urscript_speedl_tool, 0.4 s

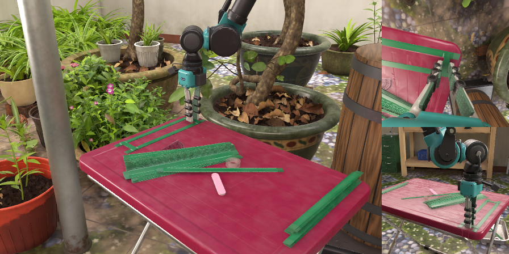R 3 486 1146, 0 100 0, 71 0 70, 15. Camera 1005, 0 42 91, 100 1 0

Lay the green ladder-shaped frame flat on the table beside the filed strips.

speedl(in_tool([-0.022, -0.003, -0.089, 0.00, 0.00, 0.00]), a=5)
rq_move(230)
